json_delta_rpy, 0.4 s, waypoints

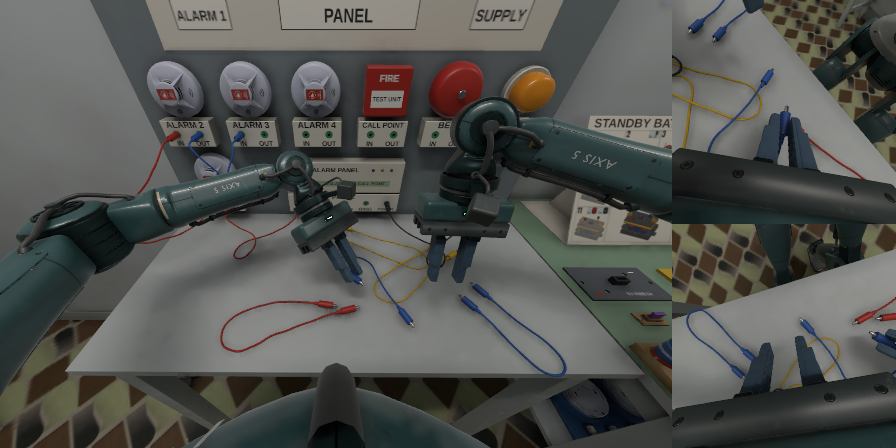R 343 -170 125, -28 1 -96, 6 100 0, 28. L 383 -28 75, -51 -50 -71, -70 71 0, 12. Base. Head 0 40. Camera 115 0 415, 77 0 -64, 0 -100 0

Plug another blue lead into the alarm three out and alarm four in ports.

{"right": {"position": {"x": -2.9, "y": 31.1, "z": -32.4}, "rotation": {"roll": 0.0, "pitch": -12.5, "yaw": 22.1}}, "left": {"position": {"x": -0.4, "y": -0.1, "z": -0.5}, "rotation": {"roll": 0.0, "pitch": -0.1, "yaw": -0.1}, "grip": 0.00}, "base": {"forward": 0.0, "left": 0.1, "turn_left": 0.0}}
